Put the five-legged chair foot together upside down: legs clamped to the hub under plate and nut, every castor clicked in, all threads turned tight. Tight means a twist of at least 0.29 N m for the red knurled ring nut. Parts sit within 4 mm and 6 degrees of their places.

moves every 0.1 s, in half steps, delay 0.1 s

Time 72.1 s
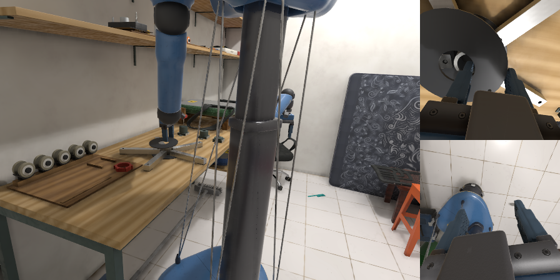C518 R609597592500600500600500497076e564560530 L450608587504599509536490593053e463553503

L504502502
hold
hold
L502506499
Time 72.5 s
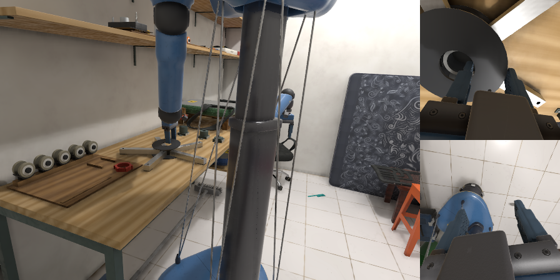C518 R609597592500600500600500497076e564560530 L452610588504599510536489593053e464552504

L503514500498500501500
L502514499
L500510500
L501504502498500501500
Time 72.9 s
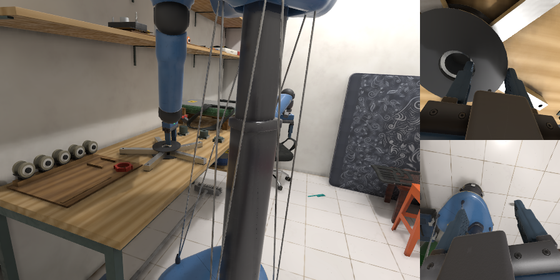C518 R609597592500600500600500497076e564560530 L453614588504599510536489593053e464552504

L501498504
hold
hold
L501498502500500500510
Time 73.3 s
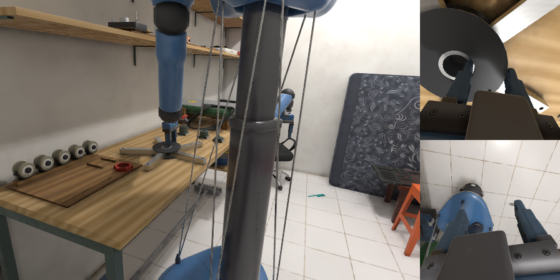C518 R609597592500600500600500497076e564560530 L453614589504599509536490593053e464552504

L501498502500500500509
hold
hold
hold
hold
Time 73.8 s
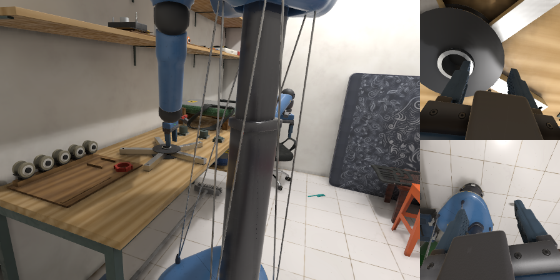C518 R609597592500600500600500497076e564560530 L453614589504599510536490593062e464552505

hold
hold
L499500498
L499500498
L499500498
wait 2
L498476494500502500532
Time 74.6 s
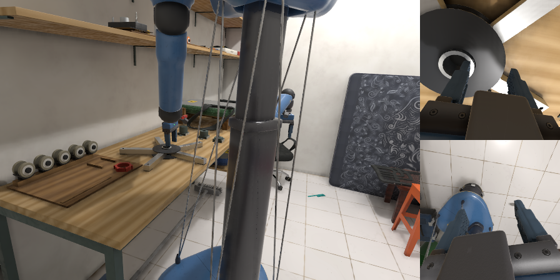C518 R609597592500600500600500497076e564560530 L453614589504599509536490593062e464552505

L490456482500504500500
L472458453498510501500
L455474420497516503500
L441490401496520501500
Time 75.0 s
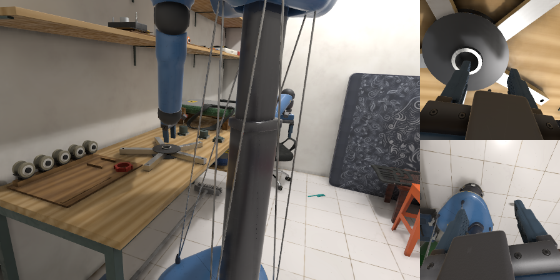C518 R609597592500600500600500497076e564560530 L450607584504600509539490591062e464554500

L435502390496522501500
L434506388495522504500
L435506390495522504500
L434506388494522502500
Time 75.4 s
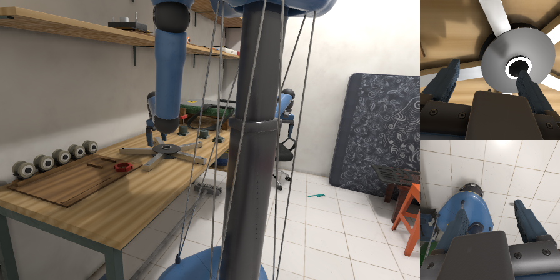C518 R609597592500600500600500497076e564560530 L434607558503600506555493583094e464559480

L433506390494522502500
L434506388495522504500
L435506390495522504500
L438506396495522504500
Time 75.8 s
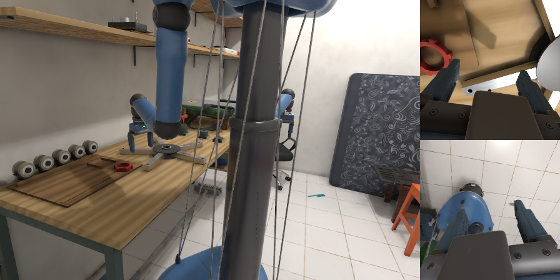C518 R609597592500600500600500497076e564560530 L422608537502600503567496574094e467560471

L444508406495518504500
L458514431497514503500
L474518456497510503500
L486514480
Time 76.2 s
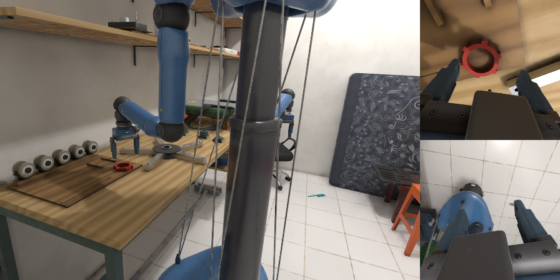C518 R609597592500600500600500497076e564560530 L410610516501600501577499564094e471561466

hold
hold
hold
hold
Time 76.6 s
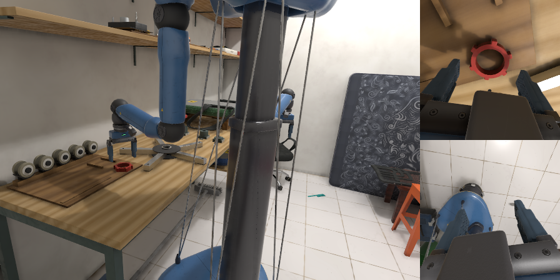C518 R609597592500600500600500497076e564560530 L409611515500600500578500563094e471561466

hold
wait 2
L500514500
L500528500
L500536500
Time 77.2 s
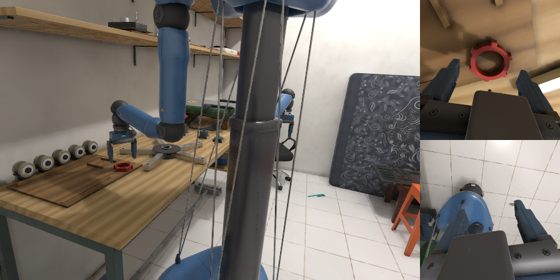C518 R609597592500600500600500497076e564560530 L409613515500600500578500563094e471561466

L500538500
L502534499
L502526499
L500514500
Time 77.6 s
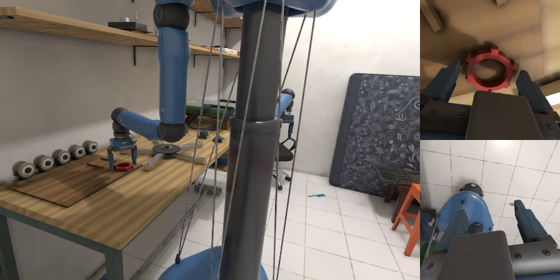C518 R609597592500600500600500497076e564560530 L409621515500600500578500563094e471561466

hold
hold
L500500500501500502460
L500500500500500500460
L502498499500500500460
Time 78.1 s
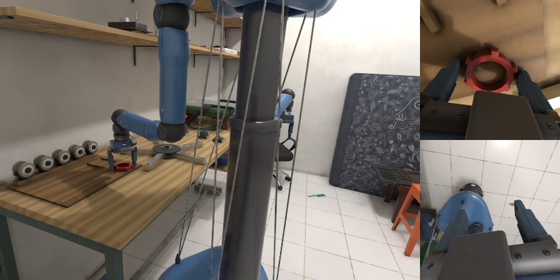C518 R609597592500600500600500497076e564560530 L409623515500600500578500563094e472561466

hold
L500500500500500500460
L500500500500500500460
L501496502500498500490
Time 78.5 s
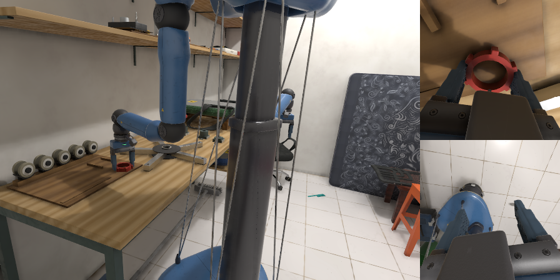C518 R609597592500600500600500497076e564560530 L409622515500600500578500563070e472561465

L504478505500494500490
L507458512500486500490
L519456533500464500500
L533464553500442500500
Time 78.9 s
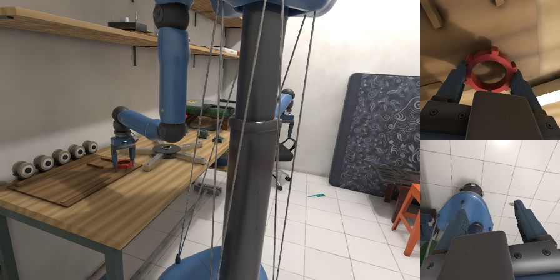C518 R609597592500600500600500497076e564560530 L410618516500600500574500567070e472561465

L541478565500432500500
L542490567502430499500
L541496565502430499500
L541496565502428499500
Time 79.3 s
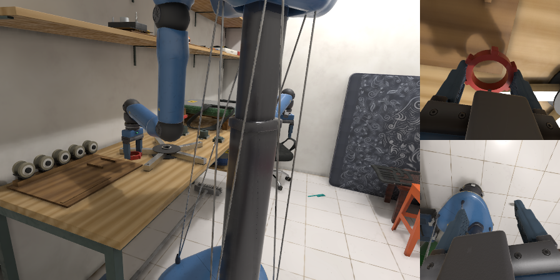C518 R609597592500600500600500497076e564560530 L418612529499600499534501594070e469561468

L542496567502428499500
L542494567502428499500
L542494564500428500500
L542496564501428502500
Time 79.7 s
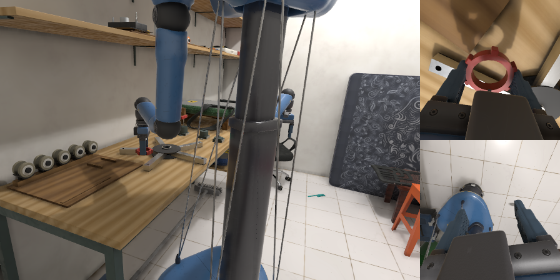C518 R609597592500600500600500497076e564560530 L427612544500600499480501598070e466560475

L541496565503428500500
L541494565502428499500
L542494567502428499500
L541496565502428499500
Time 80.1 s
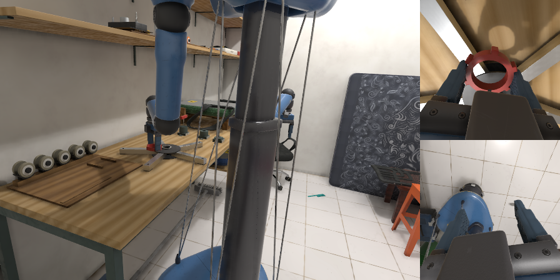C518 R609597592500600500600500497076e564560530 L436611558500600499432500573070e464559484

L541496562502430499500
L538498559500436500500
L530506546500450500500
L520512530503466500500
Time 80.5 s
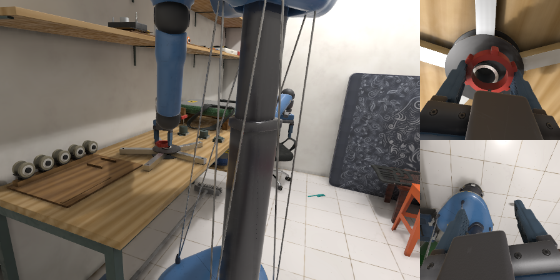C518 R609597592500600500600500497076e564560530 L445610573500600499404500529070e464556495

L509508514503482500500
hold
L500498500
hold
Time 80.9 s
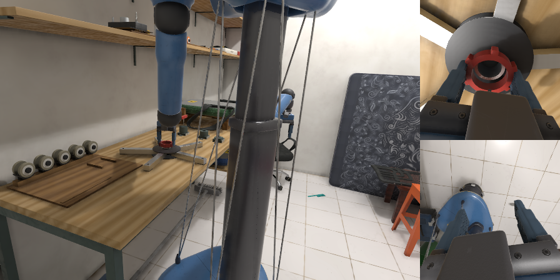C518 R609597592500600500600500497076e564560530 L448612577500600500401500513070e464555498

L500500500
L500508500
L500514500497500500500
L500512500
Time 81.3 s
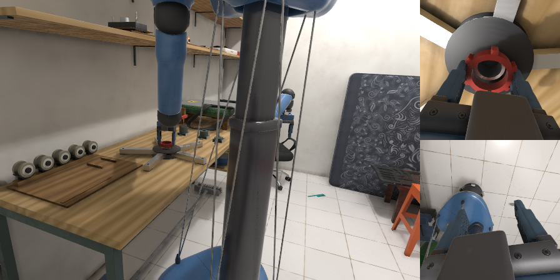C518 R609597592500600500600500497076e564560530 L448613577500600500401500514070e464555498

L500508500
hold
L500502500
hold
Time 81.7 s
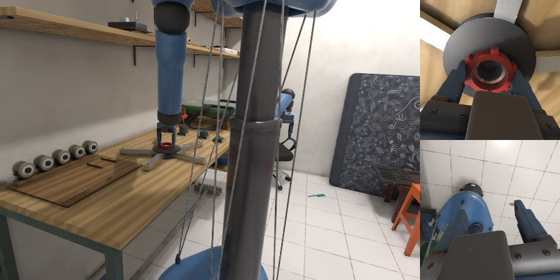C518 R609597592500600500600500497076e564560530 L448615577501600499401501514070e464554499

hold
L500502500501544502500
L500502500501590502500
L500502500500606500500
L500502500500606500500
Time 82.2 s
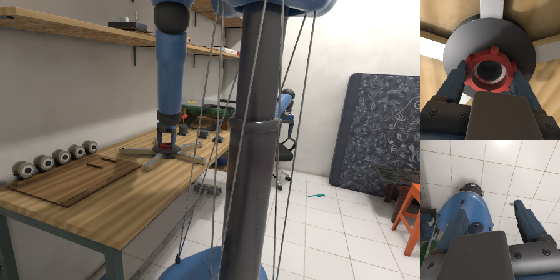C518 R609597592500600500600500497076e564560530 L448615577500600499411501545070e464554499

L500502500500604500500
L500502500500606500500
L500502500500606500500
L500502500500606500500
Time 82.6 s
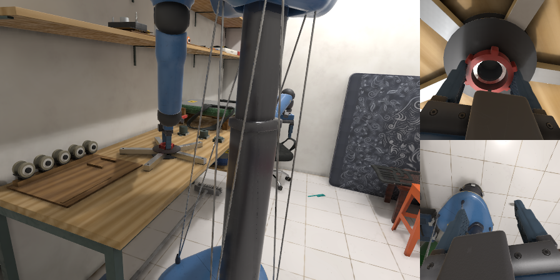C518 R609597592500600500600500497076e564560530 L448615577500600500470500595070e464555499

L500502500500606500500
L500502500500606500500
L500502500500604500500
L500502500500606500500
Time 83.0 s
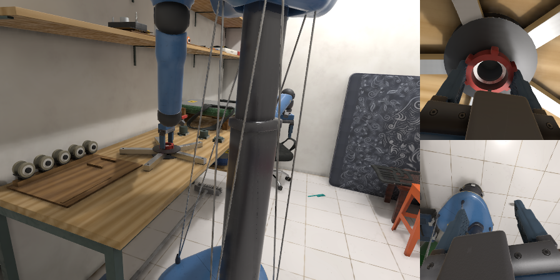C518 R609597592500600500600500497076e564560530 L448615577500600500547500588070e464555498

L500502500500606500500
L500502500500606500500
L500502500500606500500
L500502500498606501500
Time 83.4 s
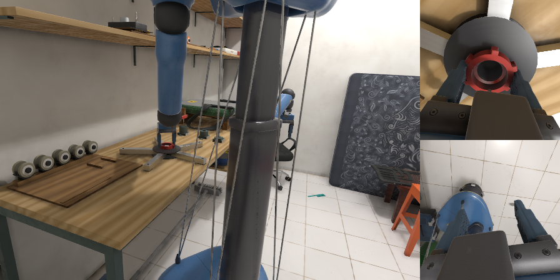C518 R609597592500600500600500497076e564560530 L448615577500600501596500527070e464555498

L500502500498606501500
L500502500500606500500
L500502500500604500500
L500502500498606501500
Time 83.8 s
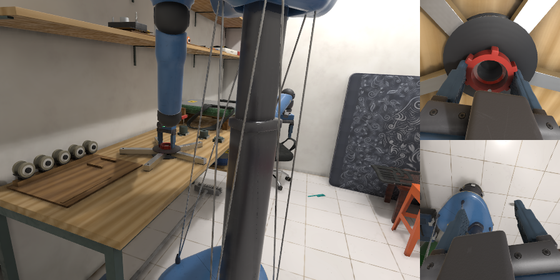C518 R609597592500600500600500497076e564560530 L448615577500600501587500450070e464555498

L500502500500606500500
L500502500500604500500
L500502500500604500500
L500502500500606500500
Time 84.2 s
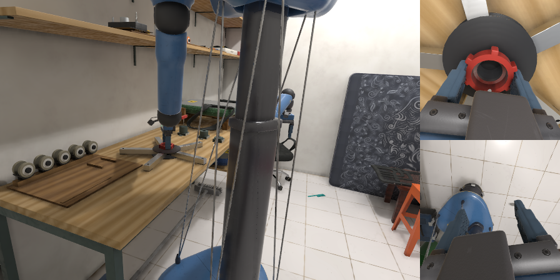C518 R609597592500600500600500497076e564560530 L448615577501600500524500403070e464555498

L500502500500606500500
L500502500500604500500
L500502500500604500500
L500502500500598500500
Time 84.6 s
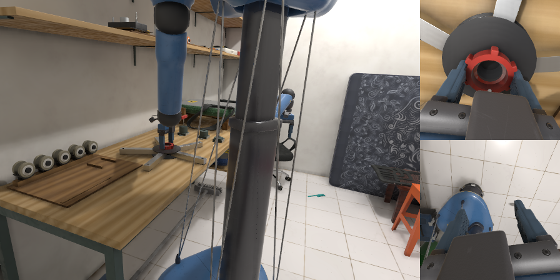C518 R609597592500600500600500497076e564560530 L448615577501600500447500415070e464555498

L500502500500560500500
L500502500500520500500
hold
hold
